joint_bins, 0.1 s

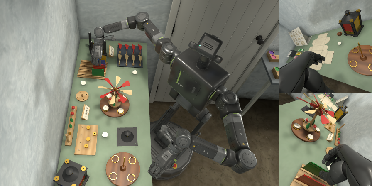R joints 92 108 -107 79 131 -67 -85, 240 -621 161, 0 0 -100, 74 68 0, 20, tips 14 29 124, 21 64 125, 4 64 125, -12 65 121, -28 67 109. L joints 86 53 -78 116 59 -81 62, 484 203 287, 0 0 -100, -100 0 0, 96, tips 15 12 123, 21 -106 124, 4 -106 125, -13 -107 122, -28 -104 102. Torso joints 364. Base. Camera 939 374 1521, -45 -37 -81, -74 67 10

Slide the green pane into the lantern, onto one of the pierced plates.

128 126 122 127 132 133 124 53 128 128 128 128 128 128 128 128 128 128 128 128 128 128 128 128 128 128 128 128 128 128 255 128 128 128 128 128 128 128 128 128 128 128 128 128 128 128 128 128 128 128
